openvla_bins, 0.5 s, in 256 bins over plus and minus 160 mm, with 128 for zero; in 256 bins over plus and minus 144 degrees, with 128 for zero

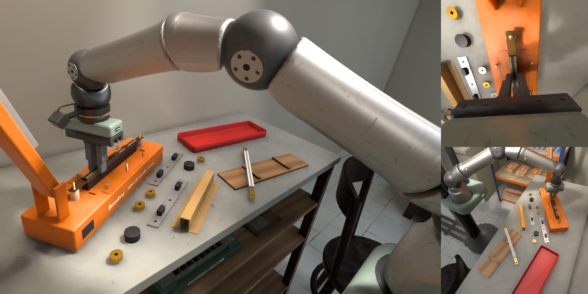R -288 45 648, -13 89 44, -96 -22 16, 13. Base. Camera 465, 13 -88 -45

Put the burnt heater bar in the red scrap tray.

133 108 121 128 128 129 0 128 128 128
